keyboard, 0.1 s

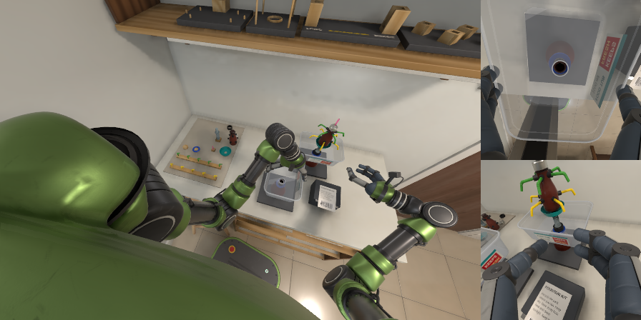R 466 564 323, -19 34 92, 98 12 16, 32, tips 0 -25 145, 12 24 147, -12 24 147. L 194 613 330, 1 100 2, 96 0 -29, 126, tips 0 81 142, 12 -81 142, -12 -81 142. Base. Camera 800, 0 83 55, 100 0 0

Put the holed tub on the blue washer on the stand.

L> f2 x1
